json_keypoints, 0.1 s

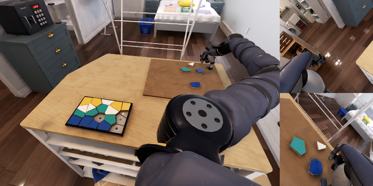R 76 -870 53, 0 0 -100, 62 -78 0, 31, tips 16 15 107, 16 79 107, 6 43 74, -10 40 67, -21 39 60. L 610 -9 232, 0 0 -100, -100 0 -1, 96, tips 15 12 123, 21 -106 124, 4 -106 125, -13 -107 122, -28 -104 102. Base. Head -61 44. Camera 90 -72 497, 35 -63 -70, -88 -48 0
{"right": {"points": [75.7, -870.2, 172.8, 60.2, -850.3, 52.8, 91.8, -889.9, 52.8], "thumb": [15.6, 15.4, 107.3], "index": [15.8, 78.7, 107.4], "middle": [6.2, 43.4, 74.2], "ring": [-9.5, 40.2, 66.6], "little": [-21.1, 38.9, 59.8]}, "left": {"points": [609.6, -9.2, 352.1, 552.2, -8.9, 231.8, 668.2, -8.5, 232.4], "thumb": [15.1, 12.0, 123.1], "index": [21.1, -105.7, 124.2], "middle": [4.0, -106.2, 125.3], "ring": [-12.5, -106.9, 121.5], "little": [-28.1, -104.4, 102.2]}, "base": [0.0, 0.0, 0.000], "head": [-1.067, 0.772]}

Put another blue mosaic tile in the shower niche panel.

{"right": {"points": [85.6, -867.3, 162.7, 70.3, -847.0, 42.7, 101.3, -887.3, 42.7], "thumb": [15.5, 15.6, 107.1], "index": [15.7, 78.8, 107.3], "middle": [6.1, 43.6, 74.4], "little": [-20.6, 38.8, 59.2]}, "left": {"points": [609.7, -8.9, 352.1, 552.2, -8.7, 231.9, 668.2, -8.3, 232.4]}, "head": [-1.065, 0.772]}
